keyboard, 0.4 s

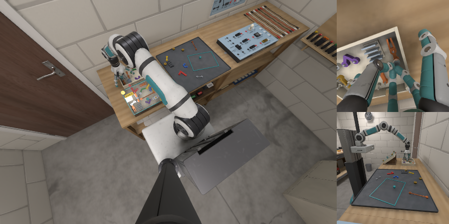R -382 782 618, -2 100 2, -73 -3 68, 0, tips 0 -6 143, 89 -29 145, 6 8 145, -5 7 144, -89 -29 145. Base. Camera 824, 0 93 36, 100 0 0

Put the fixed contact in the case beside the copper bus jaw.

> f2 x1 thumb 0 -2 2 index 2 -1 -1 middle 1 1 1 ring -1 2 2 little -1 -1 -1
